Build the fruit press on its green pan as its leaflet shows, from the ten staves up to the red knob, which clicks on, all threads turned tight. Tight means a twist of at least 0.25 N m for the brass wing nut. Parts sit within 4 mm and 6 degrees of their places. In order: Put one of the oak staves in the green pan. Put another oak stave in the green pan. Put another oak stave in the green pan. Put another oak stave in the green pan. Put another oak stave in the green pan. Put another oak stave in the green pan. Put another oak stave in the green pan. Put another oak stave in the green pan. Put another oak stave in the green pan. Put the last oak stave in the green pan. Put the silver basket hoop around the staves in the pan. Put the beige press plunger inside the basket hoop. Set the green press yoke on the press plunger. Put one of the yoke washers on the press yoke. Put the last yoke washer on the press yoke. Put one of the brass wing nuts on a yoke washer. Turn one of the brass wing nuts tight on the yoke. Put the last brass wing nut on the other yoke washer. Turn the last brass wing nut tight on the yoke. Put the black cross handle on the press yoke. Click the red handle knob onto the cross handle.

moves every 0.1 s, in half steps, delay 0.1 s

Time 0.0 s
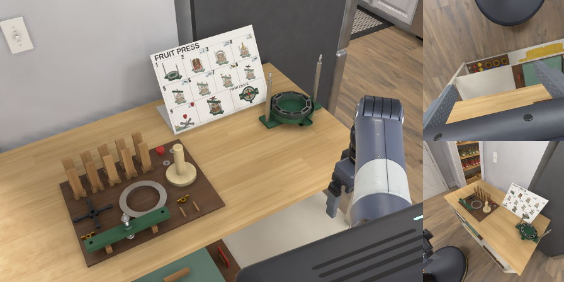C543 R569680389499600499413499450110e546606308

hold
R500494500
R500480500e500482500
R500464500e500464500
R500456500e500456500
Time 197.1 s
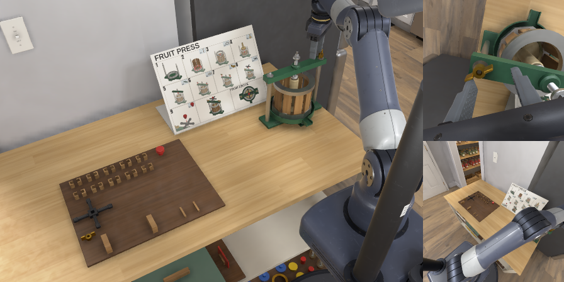C543 R588705573499600500447499415050e595631489

R522498456
R502498456
R477498464
R462498478
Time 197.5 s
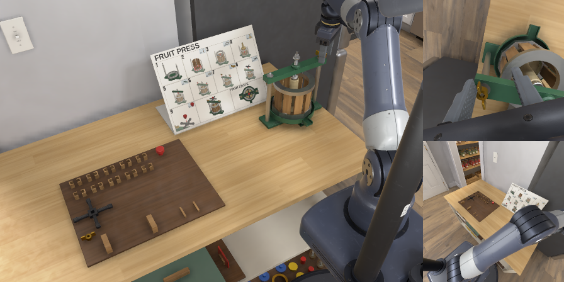C543 R593705565500600500447500416052e597623483

R453498499
R454498517
R465500531
R481500541
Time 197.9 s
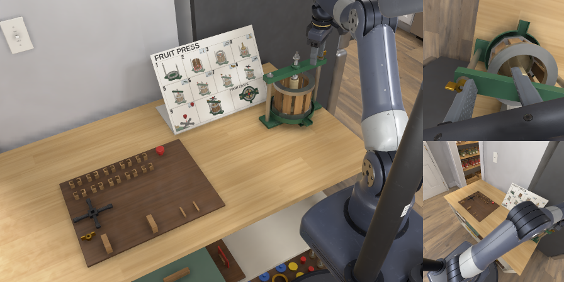C543 R585705565500600500446500416051e593624483

R506500541
R527498531
R542498515
R548500497
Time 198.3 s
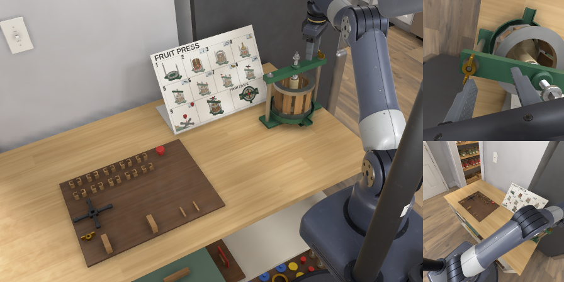C543 R584705573500600499446499416050e593631489

R547500476
R538500461
R516498454
R493498457
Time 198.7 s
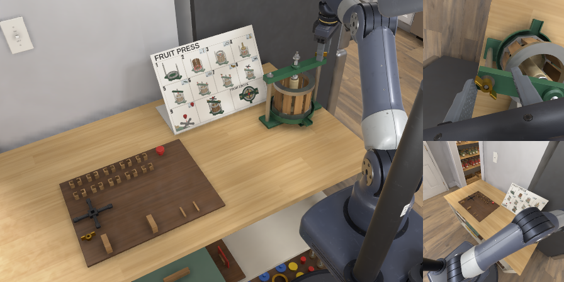C543 R593705569499600500447500415051e597627486

R472498468
R458500482
R451498505
R456498524
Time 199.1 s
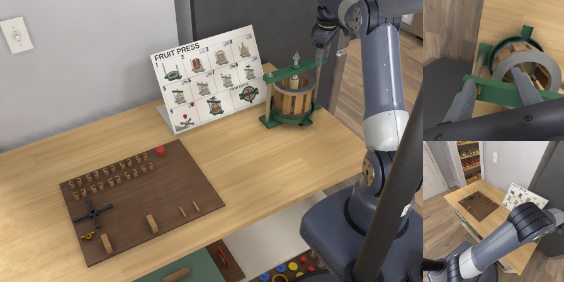C543 R588705563500600500446500416051e595622481

R469498537
R487500543
R513500538
R533500526
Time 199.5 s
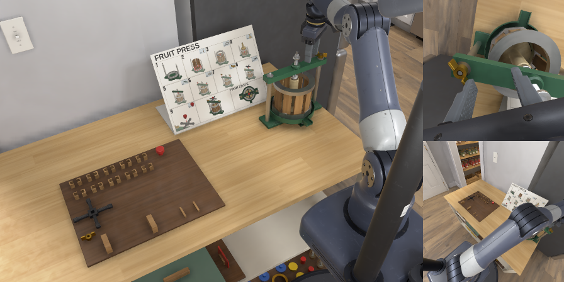C543 R582705570500600500446500416050e592629487

R544498509
R549498490
R543500470
R533500457
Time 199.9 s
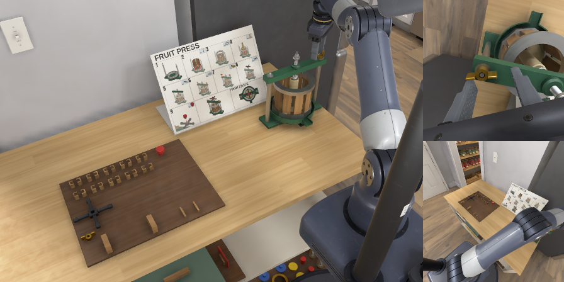C543 R589705573499600500447500415051e595630489

R511498453
R488498460
R467500474
R455500490
